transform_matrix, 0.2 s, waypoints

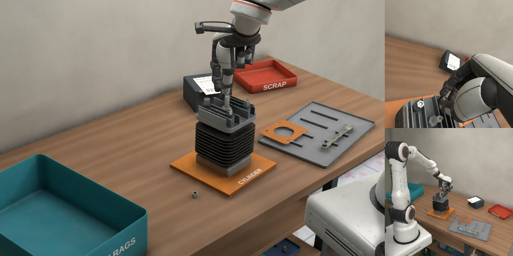R 548 166 211, 0 0 -100, 94 -35 0, 6, tips 22 52 176, 34 80 178, 8 78 177, -14 58 81, -31 59 73. Base. Camera -661 964 904, 75 -44 -49, -49 -87 2
matrix: 0.348 0.938 0.003 0.548 0.938 -0.348 0.003 0.166 0.004 0.001 -1.000 0.211; gripper: 0.006; thumb: 0.022 0.052 0.176; index: 0.034 0.080 0.178; middle: 0.008 0.078 0.177; ring: -0.014 0.058 0.081; little: -0.031 0.059 0.073
base: 0.000 0.000 0.000

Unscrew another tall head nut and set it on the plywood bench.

matrix: 0.459 0.888 -0.001 0.548 0.888 -0.459 0.005 0.166 0.004 -0.004 -1.000 0.216; gripper: 0.011; thumb: 0.022 0.051 0.176; index: 0.034 0.082 0.178; middle: 0.008 0.081 0.177; ring: -0.014 0.058 0.082; little: -0.031 0.059 0.074
